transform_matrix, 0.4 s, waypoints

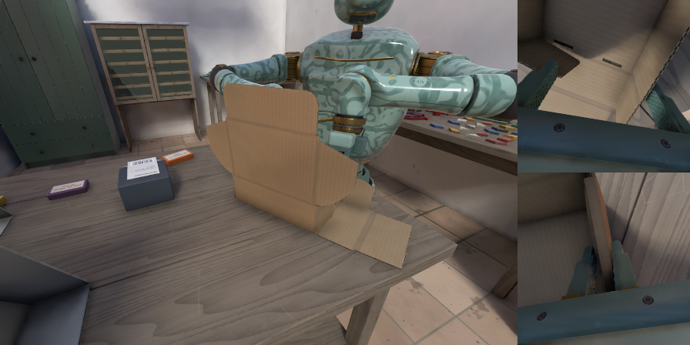R 607 -103 47, 44 0 -90, -2 -100 -1, 19. L 567 118 77, 17 1 -99, -98 -5 -17, 103. Base. Camera 1064 239 365, -72 -50 -48, -57 82 -1
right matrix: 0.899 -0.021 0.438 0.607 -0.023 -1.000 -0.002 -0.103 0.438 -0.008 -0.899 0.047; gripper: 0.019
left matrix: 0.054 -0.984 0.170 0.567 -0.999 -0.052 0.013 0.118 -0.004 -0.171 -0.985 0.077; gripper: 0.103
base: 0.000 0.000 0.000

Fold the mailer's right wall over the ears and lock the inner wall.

right matrix: 0.900 -0.020 0.436 0.608 -0.012 -1.000 -0.022 -0.106 0.436 0.015 -0.900 0.042; gripper: 0.008
left matrix: 0.054 -0.984 0.170 0.568 -0.999 -0.052 0.014 0.118 -0.005 -0.170 -0.985 0.077
